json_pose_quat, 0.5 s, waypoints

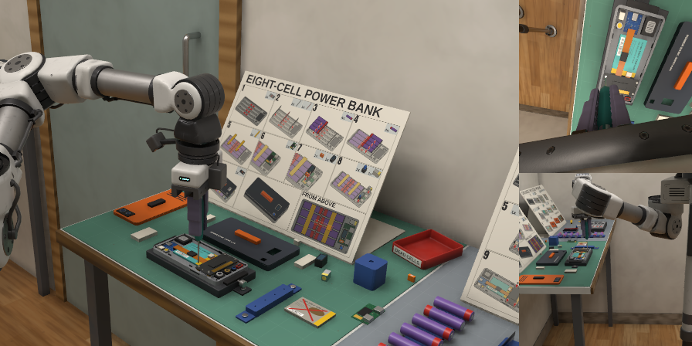R 590 -26 959, 0 0 -100, 75 66 0, 14. Base. Camera 132 -912 1466, 51 77 -38, 84 -53 3
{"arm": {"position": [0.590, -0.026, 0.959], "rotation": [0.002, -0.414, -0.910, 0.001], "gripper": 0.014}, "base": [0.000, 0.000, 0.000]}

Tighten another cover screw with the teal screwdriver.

{"arm": {"position": [0.589, -0.027, 0.960], "rotation": [0.000, 0.171, -0.985, -0.002], "gripper": 0.000}, "base": [-0.001, 0.000, 0.000]}
